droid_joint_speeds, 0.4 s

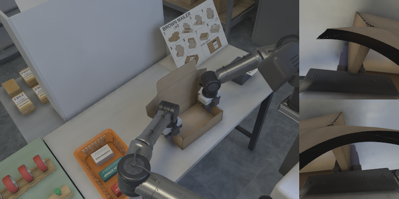R joints 108 26 -120 95 105 -68 61, 552 -127 808, 0 0 -100, 0 -100 0, 10. L joints 97 29 -104 94 95 -79 64, 551 113 804, 0 0 -100, 0 -100 0, 9. Torso joints 148. Base. Camera 16 497 1743, 60 -34 -72, -60 -79 -12

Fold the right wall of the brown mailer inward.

[-0.03, -0.01, -0.01, 0.00, -0.03, 0.02, 0.01, 0.91, 0.00, 0.00, 0.00, 0.00, 0.00, 0.00, 0.00, 1.00, -0.001, 0.000, 0.000, 0.000]
